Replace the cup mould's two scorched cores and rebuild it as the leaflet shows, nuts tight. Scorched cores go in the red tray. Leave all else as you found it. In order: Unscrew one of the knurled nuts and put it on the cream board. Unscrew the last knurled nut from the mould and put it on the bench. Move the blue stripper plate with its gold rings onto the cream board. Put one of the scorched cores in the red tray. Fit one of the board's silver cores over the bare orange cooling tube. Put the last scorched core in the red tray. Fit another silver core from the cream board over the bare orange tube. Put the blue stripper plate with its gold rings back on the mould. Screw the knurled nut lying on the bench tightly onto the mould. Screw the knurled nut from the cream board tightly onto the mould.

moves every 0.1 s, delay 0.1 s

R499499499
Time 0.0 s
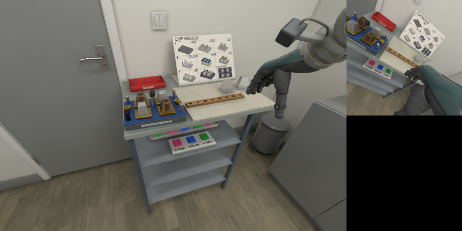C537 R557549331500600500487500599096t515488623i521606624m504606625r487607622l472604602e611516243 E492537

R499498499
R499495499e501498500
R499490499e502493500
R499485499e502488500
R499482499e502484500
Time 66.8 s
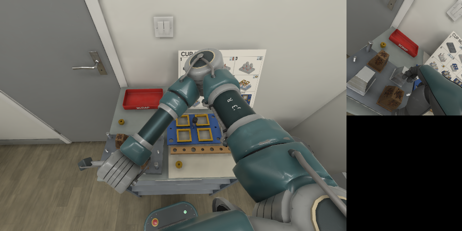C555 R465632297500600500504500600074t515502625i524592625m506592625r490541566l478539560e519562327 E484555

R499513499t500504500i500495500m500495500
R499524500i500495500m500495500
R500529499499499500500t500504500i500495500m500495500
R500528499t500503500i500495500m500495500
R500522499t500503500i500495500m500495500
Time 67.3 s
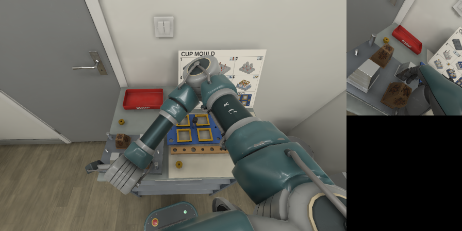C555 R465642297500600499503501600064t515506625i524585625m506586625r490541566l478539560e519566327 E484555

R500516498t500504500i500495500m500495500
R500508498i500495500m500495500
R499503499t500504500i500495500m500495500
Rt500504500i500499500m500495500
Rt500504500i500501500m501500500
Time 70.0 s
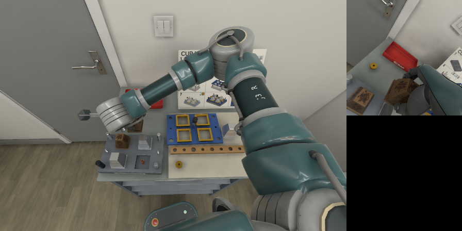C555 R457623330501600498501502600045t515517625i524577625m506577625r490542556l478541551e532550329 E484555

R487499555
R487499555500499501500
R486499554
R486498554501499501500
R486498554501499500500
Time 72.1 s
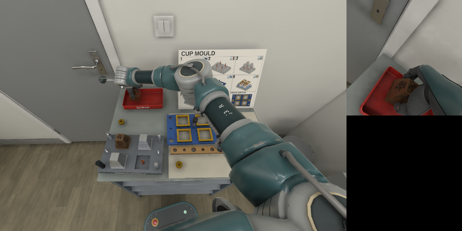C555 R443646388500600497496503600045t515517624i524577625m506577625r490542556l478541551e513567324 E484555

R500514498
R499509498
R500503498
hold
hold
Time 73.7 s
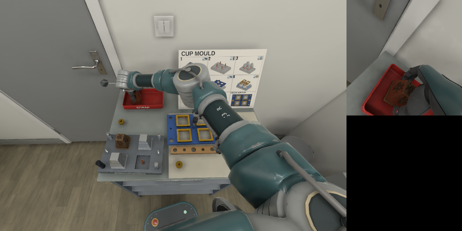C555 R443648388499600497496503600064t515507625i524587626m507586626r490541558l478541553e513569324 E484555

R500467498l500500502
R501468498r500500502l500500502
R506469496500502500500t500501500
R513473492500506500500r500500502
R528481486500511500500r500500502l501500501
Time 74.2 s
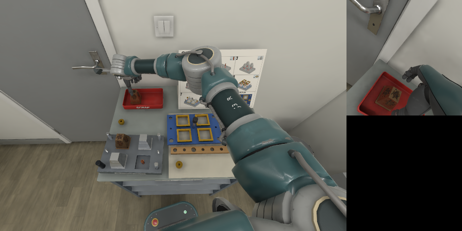C555 R445631388499600498497502600076t515501625i524592626m507592626r490540564l478539558e518559327 E484555

R541491480500516499500r500500502l501500501
R548497477500518499500
R549499477499519499500l500500501
R549500476499520499500
R549500476500520499500
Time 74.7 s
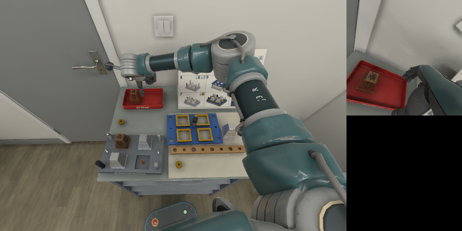C555 R466625378499600498525502597075t515502625i524592626m507592626r490540566l479539559e536552329 E484555

R549500477500519499500
R549500477499519499500
R549501476499519499500
R550501476500519499500
R550501476500520499500
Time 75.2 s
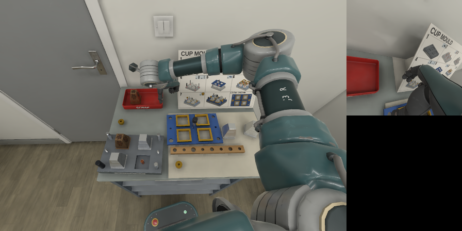C555 R492625366499600499557502582075t515502625i524592626m507592626r490540566l478539560e555550327 E484555

R549501476499520499500
R549501476499520499500
R550501477499520499500
R550500477500519499500
R549500476500519499500
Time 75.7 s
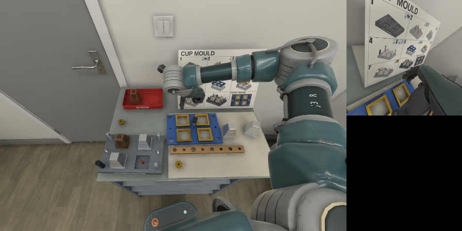C555 R519625355499600499583501556075t515502625i524592626m507592626r490540566l478539560e574551321 E484555

R548500476499519499500
R548500476499519499500
R549500477500519499500
R549500477500519499500
R548503477500519500500
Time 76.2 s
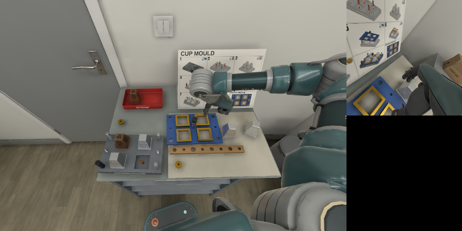C555 R546625343499600499597501523075t515502625i524592626m507592626r490540566l478539560e593552307 E484555

R544508479500518500500
R530517485500512499500
R514522492500506499500
R503515497
R500505498
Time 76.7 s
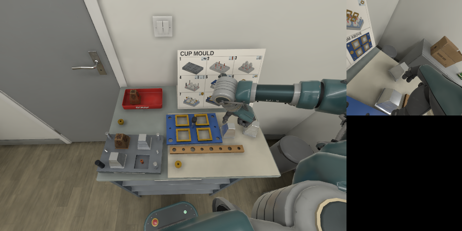C555 R564632334499600500600501498075t515502625i524592626m507592626r490540566l478539560e603554296 E484555

hold
hold
hold
R497512499t500501500i500498500m500498500e494500507
R495525499500501499500t500503500i500496500m500496500
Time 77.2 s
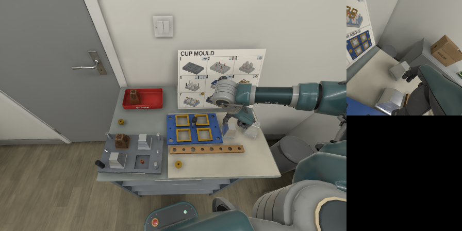C555 R565634334500600500600500497075t515502625i524592626m507592626r490540566l478539560e604555296 E484555

R495530499
R496529498t500503500i500496500m500495500
R497523498t500503500i500496500m500495500
R499516498t500503500i500496500m500495500
R500508498t500503500i500496500m500495500
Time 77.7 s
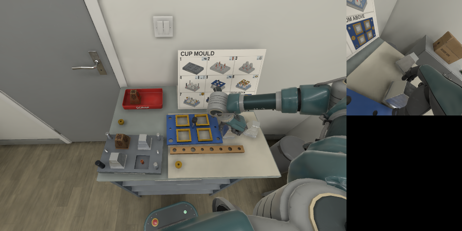C555 R563647334501600499600499496067t515505625i524587626m507587626r490540566l478539560e599559301 E484555

Rt500503500i500496500m500494500
Rt500503500i500496500m500494500
R499499499t500503500i500495500m500494500
Rt500504500i500495500m500494500
Rt500504500i500495500m500499500
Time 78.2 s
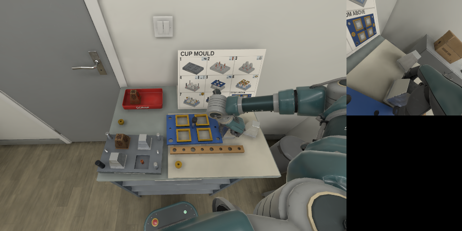C555 R563650334500600499600500496054t515510625i524580626m507578626r490540566l478539560e598560302 E484555

Rt500504500i500494500m500500499
R498499499t500499500i500494500
Rt501507499i500496499m500494498
Rt502523496i499489498m499487497r500500497l500500498
Rt503537490i498483495m499481494l501500497
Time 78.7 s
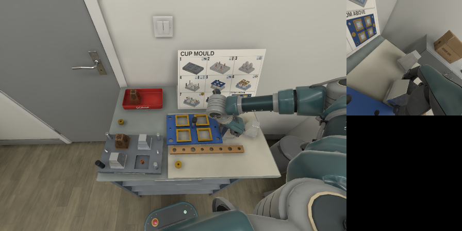C555 R563650334500600499600500496050t515511625i524575626m507577625r490540566l478539560e598560302 E484555

R499499499t504540489i498480495m499480494r500500497
Rt504540488i498478494m499478493r500500497l501501497
Rr500500497
R499494499t504540488r500500497l500500498
R499485499r500500497l500500498
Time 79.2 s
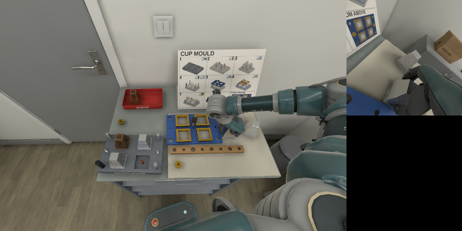C555 R563650334500600499600500497045t515514624i524574625m506575625r490540561l479540555e598560302 E484555

R499477499
R499472499r500501497l500501498
R499473499
R499474499
R498475498500499500500t503541487r500501499l500501498
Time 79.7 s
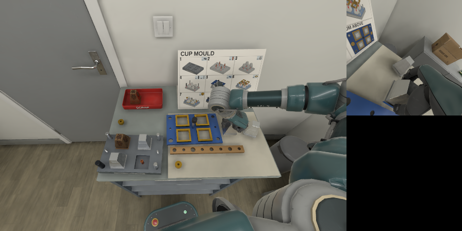C555 R563640334500600499600500497045t515514625i524574625m506574625r490541557l478541552e601556299 E484555

R495475497500498500500
R487478495501495500500
R477481492501490499500r499502499
R465487486500485499500e488496515
R454494483500480499500e479497524
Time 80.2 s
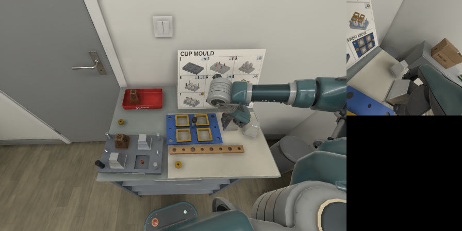C555 R558628332501600500600499505045t515514625i524574625m506574625r490542556l478542551e601554299 E484555

R449498481501477499500
R447499480501477499500e464500532
R448499479500477499500e457493534
R448499480500477499500
R448499480500477499500
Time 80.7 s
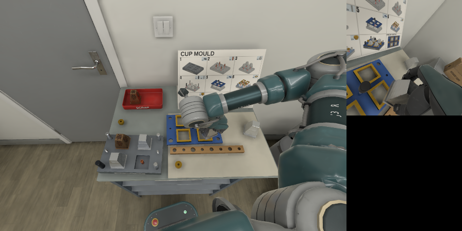C555 R532627322503600502590497544045t515514625i524574625m506574625r490543556l478542550e583553315 E484555

R449499479500477499500
R449498480500477499500
R448498480500477499500
R448498480500477499500
R448499479499477498500
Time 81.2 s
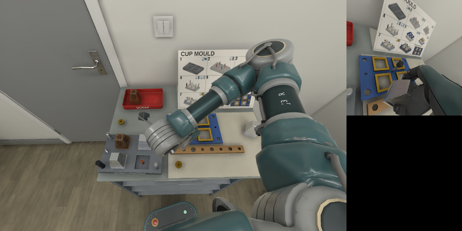C555 R505627312504600504563494578045t515514625i524574625m506574625r490543556l478542550e553555328 E484555

R449499480499477498500
R449499480500477499500
R449500480500477499500
R450502480499477498500e431449486
R458509484499481499500e440453484
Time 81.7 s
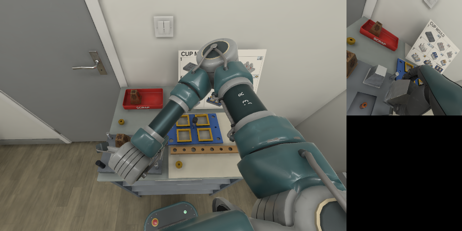C555 R478628302506600505524494597045t515514625i524574625m506574625r490543556l478542550e524556328 E484555

R473517490500488499500t502541487m500479492
R488523494500494500500e494529499
R497522499
R501516499
R501506499500500500500
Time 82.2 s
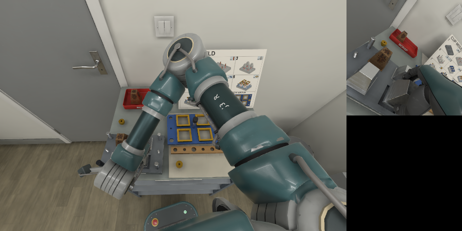C555 R465637297507600506503494600045t515514624i525574625m507574625r490543556l478542550e507552324 E484555

hold
hold
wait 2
R500499499
hold
R500499498
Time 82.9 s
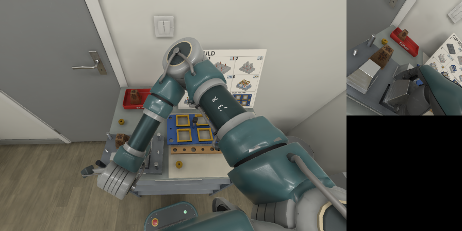C555 R465639297507600506503494600045t514514624i525574625m507574625r490543556l478542550e506554324 E484555

hold
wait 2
R500504500500502499500e504510501
R501508501500503498500e506518501
R501509500t504541487i497479494e505518500
R500507499e503513499
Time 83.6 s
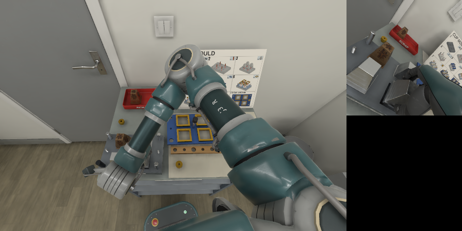C555 R466642298508599506506494600045t514514624i525574625m507574625r490543556l478542550e507558324 E484555

R498504498501500500500e501509499
R498501498
R498500497
R498501498499500501500
R500502499497500503500
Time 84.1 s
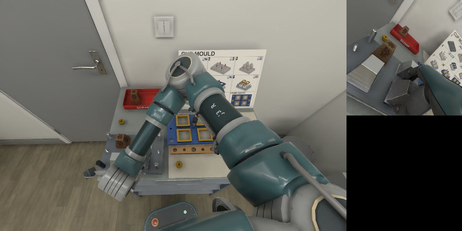C555 R465644297508599506506493600045t515514624i524574625m507574625r490543556l478542550e508563324 E484555

R501503500496500504500
R502506500497500504500
R501507500497500503500
R500504500
R500500499
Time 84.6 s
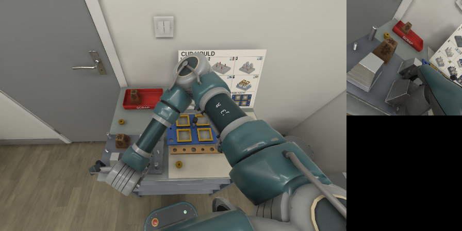C555 R465648298502600500506500600045t515514624i524574625m507574625r490543556l478542550e512564325 E484555

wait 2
R500500499t502522496i498489498m500489497
Rt500501500i500500501m500499500
Rt500499500i500501500m500501500
Rt500499500i500501500m500501500
Rt500499500i500502500m500502500
R499499499t500498500i500503500m500502500
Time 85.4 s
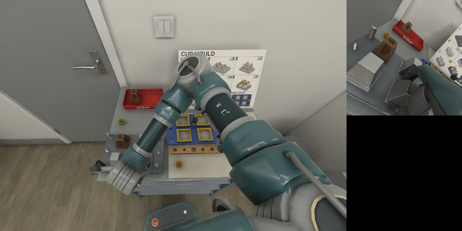C555 R465648298502600500506500600050t515511624i524576626m507576626r490543556l478542550e513564325 E484555

R499489499t500494500i500508500m500508500r500498504l500499503
R499478499t500491500i500513500m500512500r500499503
R500471499t500491500i500512500m499513500r500498507l501498506
R499470500t500495500r500500504l501499503
R494471503t500499500r500500504l501498503
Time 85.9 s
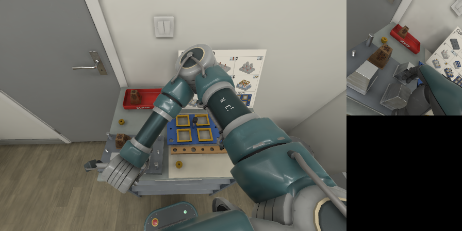C555 R465638298502600500506500600073t515502625i524590626m507590626r490541561l478540555e514559326 E484555

R488474509500499500500r500500502l501499503
R476484519r500500502
R466495528500499501500r500500502
R460502534l500500501
R461505534500499502500r500499501
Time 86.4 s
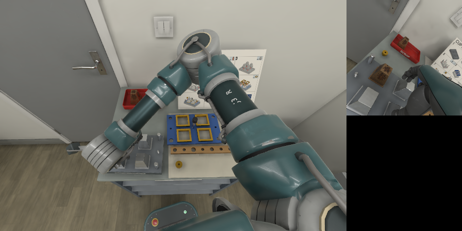C555 R454630308502600500505500600075t515502625i524591626m506592626r490541565l479539559e514550327 E484555

R468505527
R477503519500499501500
R487501509
hold
hold
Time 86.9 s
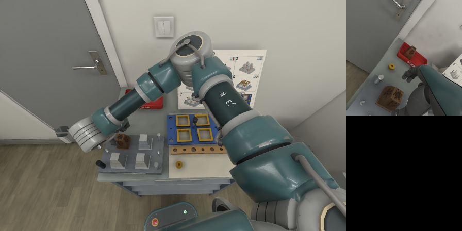C555 R441631319501600499503501600075t515502625i524591626m506592626r490540566l479539559e510551325 E484555

hold
R500514498t500502500i500499500m500498500
R500526498t500504500i500497500m500496500
R500531498m500496500
R500528498501500500500t500504500i500497500m500495500
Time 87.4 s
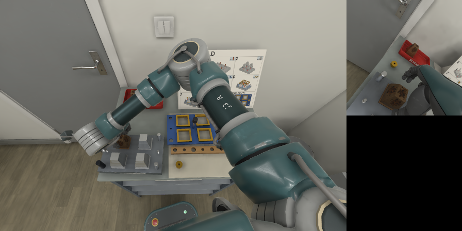C555 R441639319500600499503501600070t515504625i524589626m506590626r490540566l479539559e509554325 E484555

R499523498t500504500i500497500m500495500
R500516499t500504500i500497500m500495500
R500509499t500504500i500497500m500495500
Rt500504500i500496500m500495500
Rt500504500m500494500
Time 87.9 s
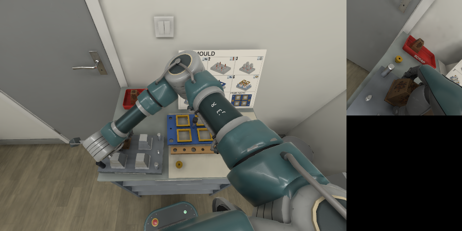C555 R441648319500600500504500600059t515510625i524585626m506582626r490540566l479539559e507561324 E484555

Rt500504500i500496500m500494500
Rt500504500i500496500m500494500
Rt500504500i500496500m500499500
Rt500499500i500495500m500500499
Ri500494500
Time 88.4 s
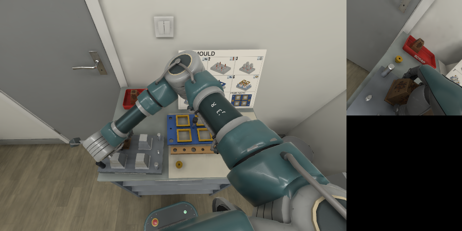C555 R441648319500600500503500600050t515514625i524579626m506578626r490540566l479539559e507561324 E484555

Rt500500499i500499499m500498499
Rt501516498i499493499m500491498r500500499l500501499
Rt502531494i498486497m500485496r500500497l501501498
Rt503540488i498479495m500480493l501500497
R500498499r500500497l501501497
R500490499t504539488i498478495m499478493r500500497
R499481499l500500498
